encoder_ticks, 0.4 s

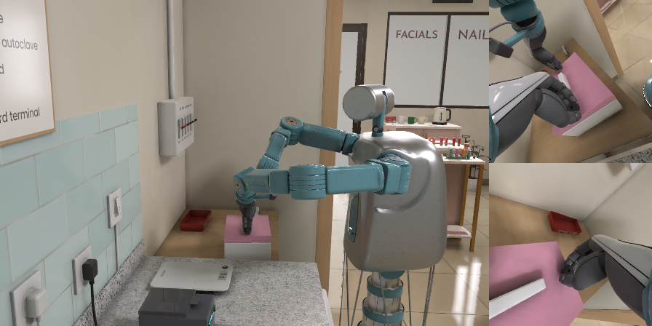R joints 110 9 -114 94 75 -94 134, 511 -86 983, 0 -1 -100, 63 -78 0, 18, tips 16 30 124, 21 63 125, 4 63 125. L joints 101 39 -104 96 112 -47 -34, 490 94 983, 0 1 -100, -16 99 1, 18, tips 15 -31 124, 21 -64 124, 4 -65 124. Torso joints 319. Base. Camera 369 1535 1508, 9 -98 -20, -100 -10 1
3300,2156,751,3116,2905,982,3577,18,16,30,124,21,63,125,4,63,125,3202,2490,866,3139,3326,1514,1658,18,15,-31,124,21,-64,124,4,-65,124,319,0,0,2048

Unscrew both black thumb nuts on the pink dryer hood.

3333,2267,726,3273,2756,1156,3340,3,17,51,117,20,49,120,5,56,122,3313,2499,729,3302,2924,1627,2385,3,17,-51,117,20,-53,120,4,-58,121,318,0,0,2048
